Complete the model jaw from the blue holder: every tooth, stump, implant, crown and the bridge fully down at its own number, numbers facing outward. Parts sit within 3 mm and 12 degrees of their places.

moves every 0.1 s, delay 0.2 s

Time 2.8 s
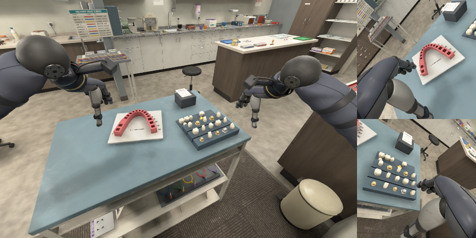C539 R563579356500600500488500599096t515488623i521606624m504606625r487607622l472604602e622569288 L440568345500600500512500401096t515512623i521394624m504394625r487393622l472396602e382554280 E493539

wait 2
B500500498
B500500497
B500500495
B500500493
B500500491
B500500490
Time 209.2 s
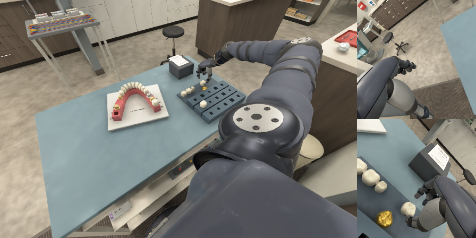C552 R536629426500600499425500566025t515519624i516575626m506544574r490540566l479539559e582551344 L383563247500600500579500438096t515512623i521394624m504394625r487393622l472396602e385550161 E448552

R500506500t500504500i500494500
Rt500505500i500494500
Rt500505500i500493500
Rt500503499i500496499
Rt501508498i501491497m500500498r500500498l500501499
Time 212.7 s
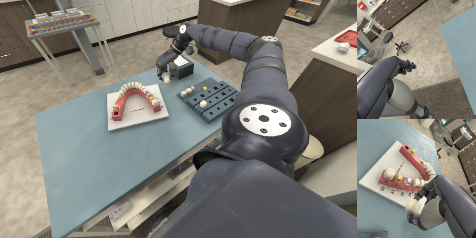C552 R483609399500600500404500472015t515525624i515566625m506545563r490543556l478542551e562555355 L383563247500600500579500438096t515512623i521394624m504394625r487393622l472396602e385550161 E448552

R468503484500484500500
R473506486500486500500
R482512490500491500500
R490516494500495501500
R496516498
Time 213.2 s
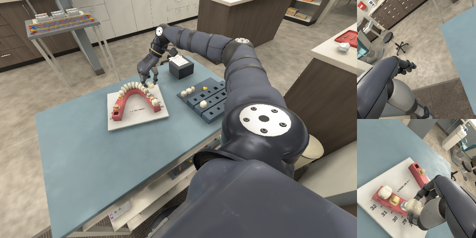C552 R465611389500600500417500444015t515525624i515566625m506545563r490543556l478542551e545558359 L383563247500600500579500438096t515512623i521394624m504394625r487393622l472396602e385550161 E448552

R500513500e497501501
R501507500500500500500
hold
hold
hold
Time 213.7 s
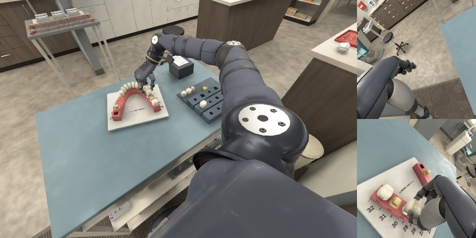C552 R462618388500600500420500440015t515525624i515566625m506545563r490543556l478542551e542560360 L383563247500600500579500438096t515512623i521394624m504394625r487393622l472396602e385550161 E448552

hold
R500500500
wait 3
R500501500t502517495i502484495
R501503501t502518495i502483495
R501505501
R500505500i503483495
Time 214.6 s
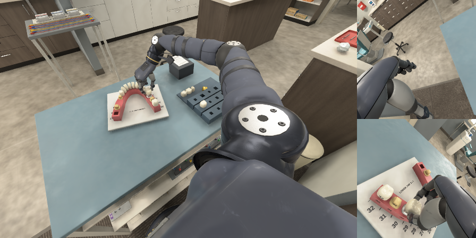C552 R462618388500600500420500440015t515525624i515566625m506545563r490543556l478542551e542560360 L383563247500600500579500438096t515512623i521394624m504394625r487393622l472396602e385550161 E448552

R499504500
R500504500
R500504500
R500504500
R500505500
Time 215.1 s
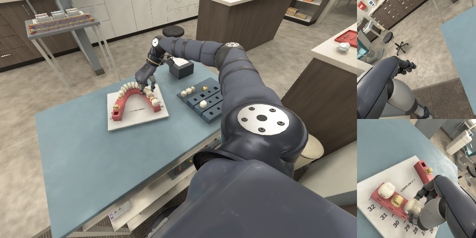C552 R462621388500600500420500440015t515526624i515566625m506545563r490543556l478542551e542561360 L383563247500600500579500438096t515512623i521394624m504394625r487393622l472396602e385550161 E448552

R500505499
R500504499
hold
hold
R500501500t501509498i501491498
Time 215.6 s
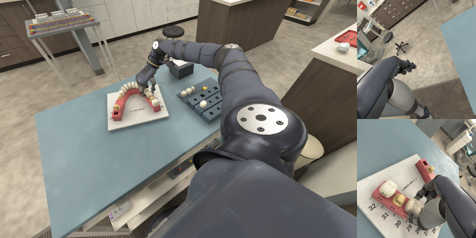C552 R462623388500600500420500440014t515526624i515566625m506545563r490543556l478542551e541562359 L383563247500600500579500438096t515512623i521394624m504394625r487393622l472396602e385550161 E448552

Rt501500500i500499500
Rt500498500i500502500
Rt500497500i500503500
Rt500497500i500504500
Rt500493500i500508500m500499503r500499502l500499501
Rt500492500i500509500m500500506r500496504l501498505
Rt500494500m500500506r500499505l500498504
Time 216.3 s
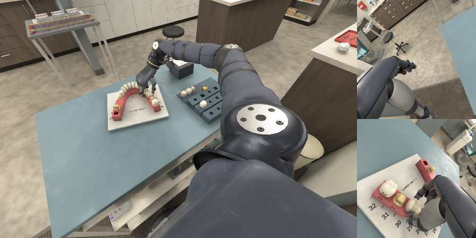C552 R462623388500600500420500440020t515522624i515570626m506545563r490543556l478542551e541562359 L383563247500600500579500438096t515512623i521394624m504394625r487393622l472396602e385550161 E448552

Rm500500506r500499503l501498504
Rm500499505r500501504l500499504
Rm500499504
Rr500501503l500501503
R500497500r500500502l501500502
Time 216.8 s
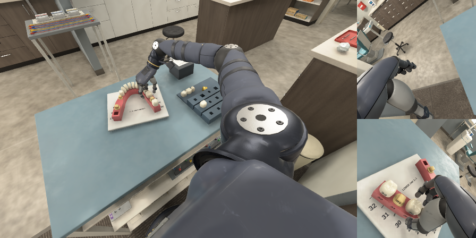C552 R462623388500600500420500440031t515515624i515578626m506543572r490541562l478539557e541562359 L383563247500600500579500438096t515512623i521394624m504394625r487393622l472396602e385550161 E448552

R500492500m500500501
R500487500r500499501
R501485500500501500500r500499501
R503484499500504500500
R507483499500508500500r500499501
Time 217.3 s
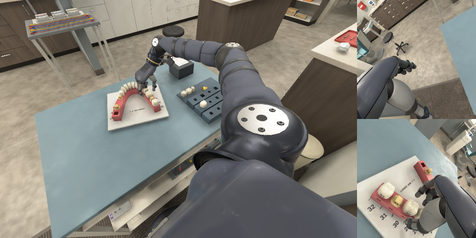C552 R462619388500600500420500440031t515515624i515579626m506543574r490541565l479539559e542561359 L383563247500600500579500438096t515512623i521394624m504394625r487393622l472396602e385550161 E448552

R513484498500511500500
R519487496500514500500
R524490495500516500500
R527493494500517500500
R529496494499518500500
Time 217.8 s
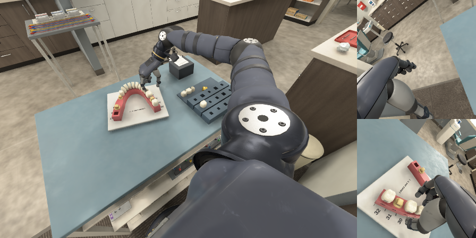C552 R469611387500600500410500457031t515515624i515579626m506543574r490540566l479539559e553557358 L383563247500600500579500438096t515512623i521394624m504394625r487393622l472396602e385550161 E448552

R529499494499518500500
R529500494500518500500
R530500494500518500500
R530500494500517500500
R529500494500517500500
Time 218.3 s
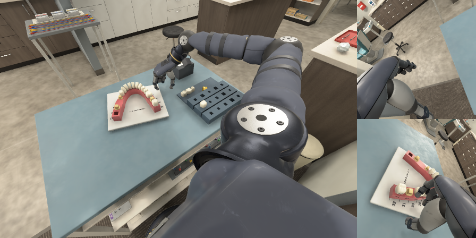C552 R485610384500600500400500491031t515515624i515579626m506543574r490540566l479539559e574552349 L383563247500600500579500438096t515512623i521394624m504394625r487393622l472396602e385550161 E448552

R529500494500518500500
R529500494500518500500e525492477
R529500494500518500500
R529499494500518500500
R530500494499518499500
